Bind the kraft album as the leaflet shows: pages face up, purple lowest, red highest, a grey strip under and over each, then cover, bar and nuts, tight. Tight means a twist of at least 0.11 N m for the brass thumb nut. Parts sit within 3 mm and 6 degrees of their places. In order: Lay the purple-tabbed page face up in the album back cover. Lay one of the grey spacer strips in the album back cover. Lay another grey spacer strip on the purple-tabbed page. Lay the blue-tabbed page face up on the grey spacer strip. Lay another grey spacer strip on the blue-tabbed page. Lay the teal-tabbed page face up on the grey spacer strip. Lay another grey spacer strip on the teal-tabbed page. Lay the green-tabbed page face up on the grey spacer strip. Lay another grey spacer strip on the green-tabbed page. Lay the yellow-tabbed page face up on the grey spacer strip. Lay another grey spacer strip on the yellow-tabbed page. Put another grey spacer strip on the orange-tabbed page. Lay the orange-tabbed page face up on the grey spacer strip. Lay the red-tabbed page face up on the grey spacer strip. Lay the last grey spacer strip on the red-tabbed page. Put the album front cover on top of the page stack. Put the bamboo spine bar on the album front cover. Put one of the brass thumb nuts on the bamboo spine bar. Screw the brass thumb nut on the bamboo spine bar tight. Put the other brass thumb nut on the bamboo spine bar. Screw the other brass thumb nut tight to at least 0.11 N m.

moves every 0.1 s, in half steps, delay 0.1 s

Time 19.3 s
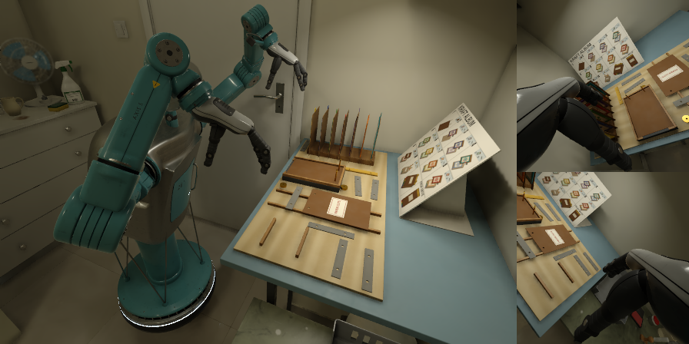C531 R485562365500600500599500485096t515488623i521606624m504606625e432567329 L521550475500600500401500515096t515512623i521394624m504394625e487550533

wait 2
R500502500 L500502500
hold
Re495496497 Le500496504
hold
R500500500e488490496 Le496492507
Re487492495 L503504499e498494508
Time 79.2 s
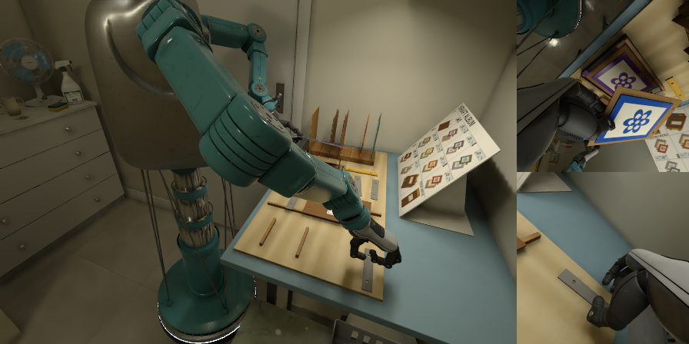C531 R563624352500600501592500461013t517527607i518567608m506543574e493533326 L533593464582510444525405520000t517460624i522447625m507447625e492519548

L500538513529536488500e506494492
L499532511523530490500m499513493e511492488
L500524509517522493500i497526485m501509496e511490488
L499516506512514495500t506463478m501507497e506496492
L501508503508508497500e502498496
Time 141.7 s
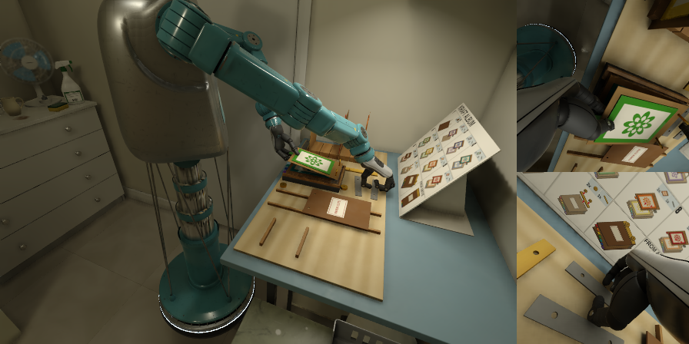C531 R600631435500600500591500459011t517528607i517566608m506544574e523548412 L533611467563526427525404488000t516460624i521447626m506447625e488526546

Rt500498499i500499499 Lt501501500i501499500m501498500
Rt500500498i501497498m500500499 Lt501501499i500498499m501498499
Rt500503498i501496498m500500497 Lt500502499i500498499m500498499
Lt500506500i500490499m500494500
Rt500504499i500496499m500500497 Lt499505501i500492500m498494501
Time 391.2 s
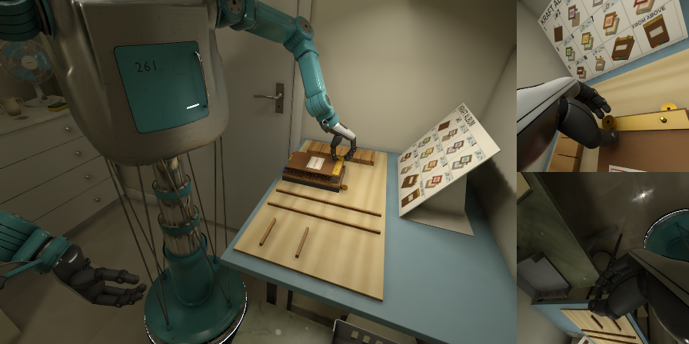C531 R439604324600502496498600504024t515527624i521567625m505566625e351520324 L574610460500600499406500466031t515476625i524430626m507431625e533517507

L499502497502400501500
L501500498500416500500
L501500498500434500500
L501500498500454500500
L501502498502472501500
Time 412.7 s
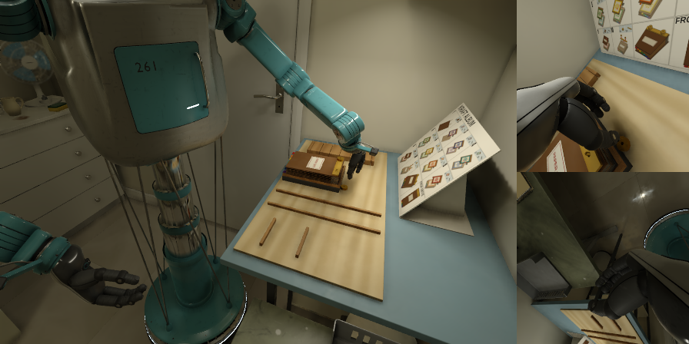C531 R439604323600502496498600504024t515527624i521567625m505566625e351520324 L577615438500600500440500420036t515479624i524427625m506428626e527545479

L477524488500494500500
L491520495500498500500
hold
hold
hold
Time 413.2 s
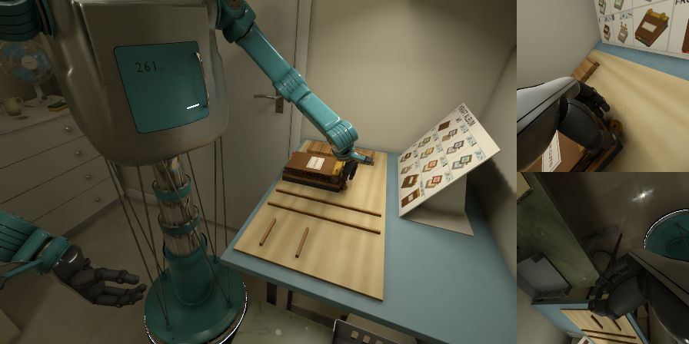C531 R440604324600502496498600504024t515527624i521567625m505566625e351520324 L573620436500600500444500417036t515479624i524427625m506428626e524549475

L499508502
L499516502
L500522500
L500522500
L500522500
L502518501
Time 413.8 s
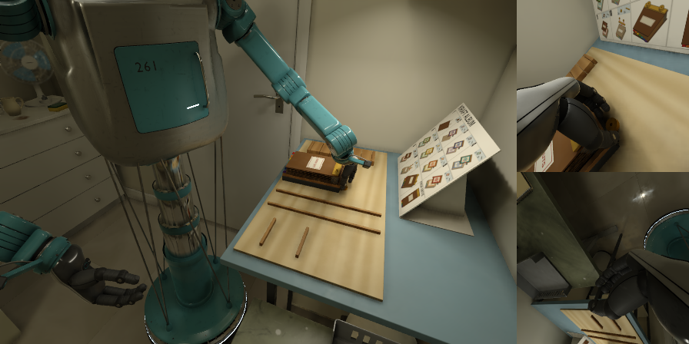C531 R440604324600502496498600504024t515527624i521567625m505566625e351520324 L573623436500600500444500417036t515479624i524427625m506428626e523550474

L500514500
L500508500
L500504500
hold
hold
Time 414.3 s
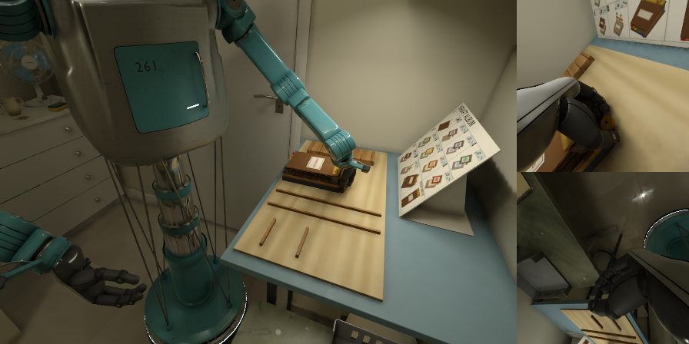C531 R439604324600502496498600504024t515527624i521567625m505566625e351520324 L573627436500600500444500417036t515479624i524427625m506428626e523550472

L500500500
Lt500497500i500502500m500503500
Lt500495500i500504500m500506500
hold
Lt500496500i500504500m500506500
Lt500496500i500504500m500506500
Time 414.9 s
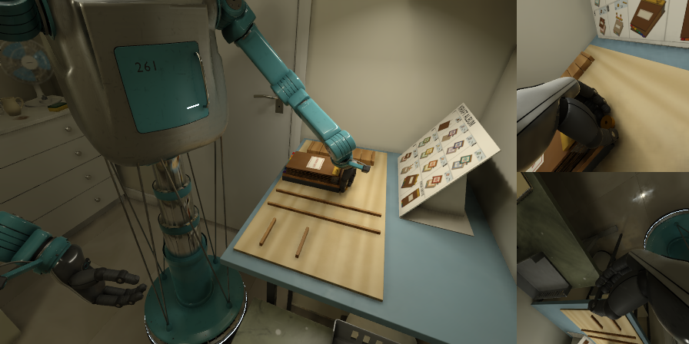C531 R440604324600502496498600504024t515527624i521567625m505566625e351520324 L573627436500600500444500417026t515474624i524432625m506434626e522550472

Lt500496500i500504500m500506500
Lt500496500i500504500m500506499
Lt500501500i500504500m500501499
Li500504500
Li500504500
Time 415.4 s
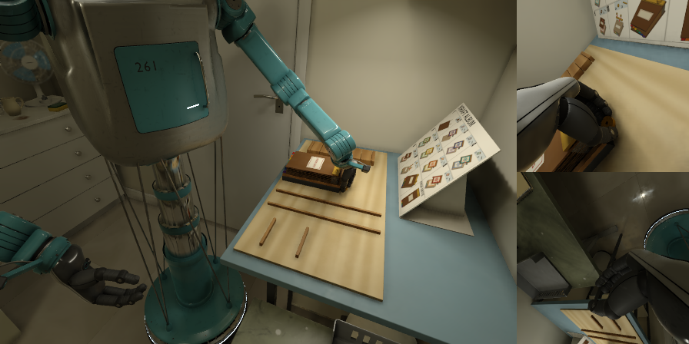C531 R440604324600502496498600504024t515527624i521567625m505566625e351520324 L573627436500600500444500417020t516473625i524438625m506437626e523550472

Li500504500
Li500504500
Lt500498500i500501500
Lt500494499i500501499m500502499
Lt500493498
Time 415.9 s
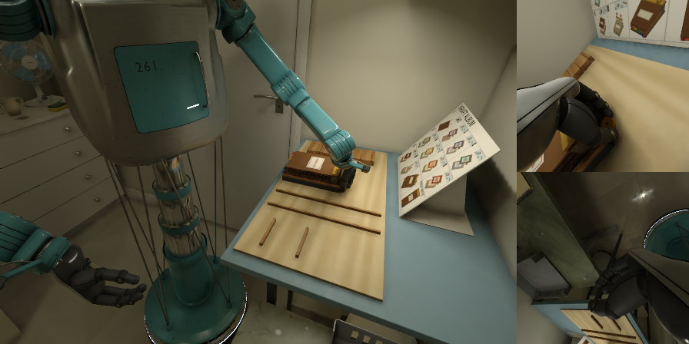C531 R439604324600502496498600504024t515527624i521567625m505566625e351520324 L573627436500600500444500417018t515473625i524441625m506438625e522550472

Li499502499
Lt500494499i499503499m500503499
Lt500494499i499504499m500504499
hold
Lt500493498
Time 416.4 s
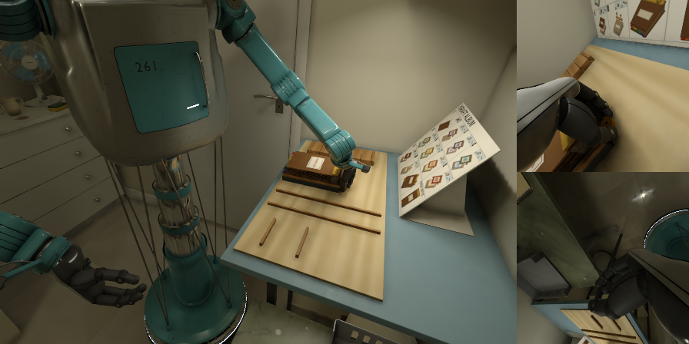C531 R440604324600502496498600504024t515527624i521567625m505566625e351520324 L573627436500600500444500417017t515471624i524441625m506438625e522550472

hold
L500496500
L500490500
L499482502
L500476500
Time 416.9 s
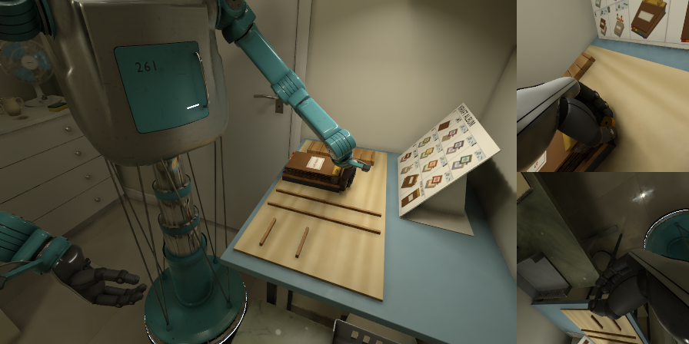C531 R440604324600502496498600504024t515527624i521567625m505566625e351520324 L573625437500600500444500417017t515471624i524441625m506438625e523550473

L500474500
L500476500
L500482500
L500488500
hold
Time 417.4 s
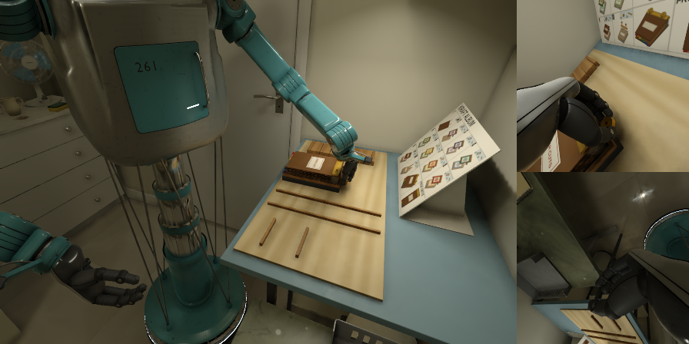C531 R440604324600502496498600504024t515527624i521567625m505566625e351520324 L573620437500600500444500417017t515471624i524441625m506438625e524549475

hold
hold
L498492499
L500484496
L501476485
L499470470
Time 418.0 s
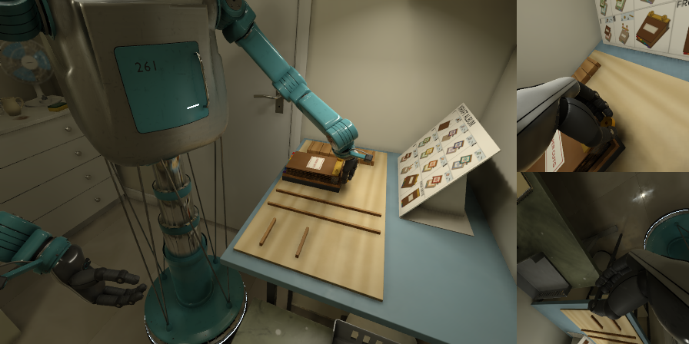C531 R440604324600502496498600504024t515527624i521567625m505566625e351520324 L573617436500600500444500417017t515471624i524441625m506438625e524548476

L492460462
L487454469e511490488
L477456506e510488525
L472466546
L472480560t501493499m500505498
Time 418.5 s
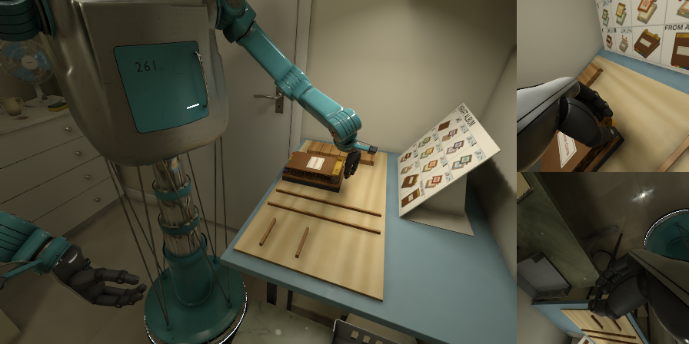C531 R440604323600502496498600504024t515527624i521567625m505566625e351520324 L570607432500600500444500417017t515471624i524441625m506438625e526546479

L480490548t501492499
L489504526t501491498i499504499
L495512509
L499512502502500501500
Lm500505498
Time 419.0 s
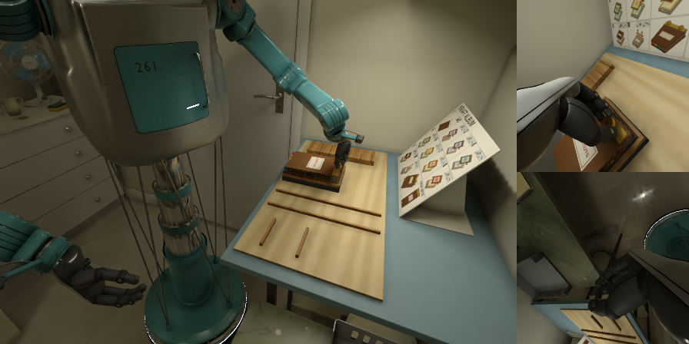C531 R439604324600502496498600504024t515527624i521567625m505566625e351520324 L566606441500600500444500417016t516471624i523441625m506438625e525545486

hold
hold
L499502502
L501506503500498500500
L501508503
L500508500
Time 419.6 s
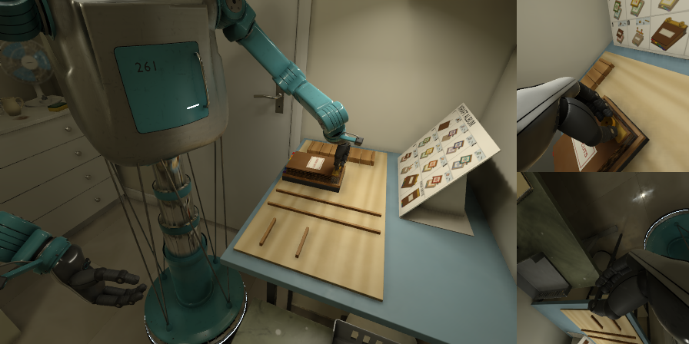C531 R440604324600502496498600504024t515527624i521567625m505566625e351520324 L566607441500600501444500417016t516471624i523441625m507438625e525546486

L500506500
L500506500
L500508500
L500508500
hold
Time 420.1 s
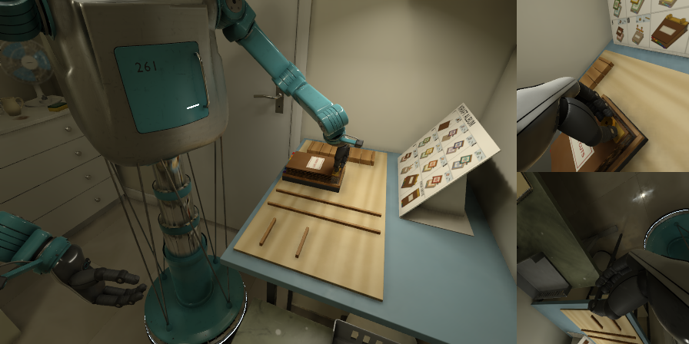C531 R439604324600502496498600504024t515527624i521567625m505566625e351520324 L566609441500600501444501417016t516471624i523441625m507438625e524546485

L500502500t500492498
Lt500494498i500503499m499504498
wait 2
Lt500494499e511488501
Le526474502
Le535464502
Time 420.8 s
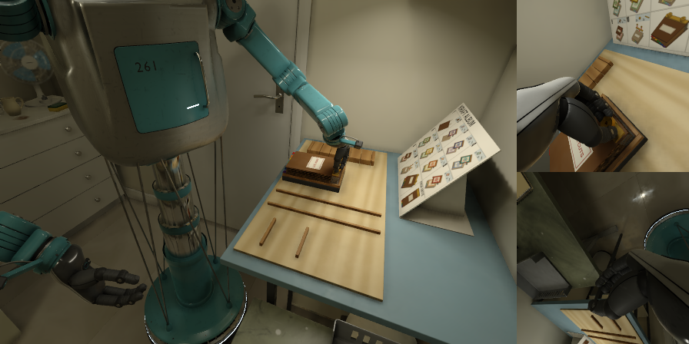C531 R440604324600502496498600504024t515527624i521567625m505566625e351520324 L566610441500600501444500417016t516471624i524441625m506438625e525546485

L499500497e537460499
Le534458495
L500500500499500502500e530460493
L500500500e529462492
Le528464490
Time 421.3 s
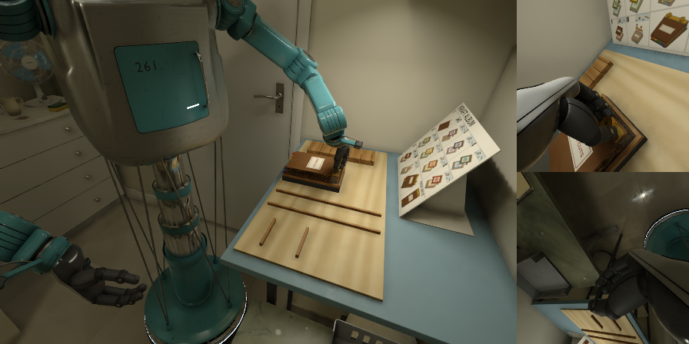C531 R440604324600502496498600504024t515527624i521567625m505566625e351520324 L566610441500600500444500417016t516471624i524441625m506438625e535534484

Le524464488
Le523464485
Le522466484
Le520468483
Le519466481
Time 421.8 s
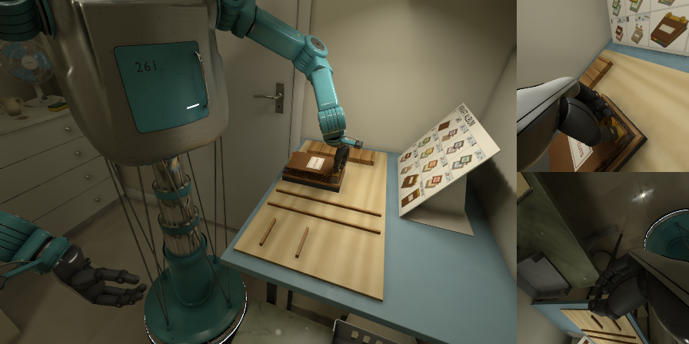C531 R440604324600502496498600504024t515527624i521567625m505566625e351520324 L566610441500600500444500417016t516471624i524441625m506438625e541525481

Le519464481
Le518468478
Le516468477
L500500500500506500500
L500500500500512500500
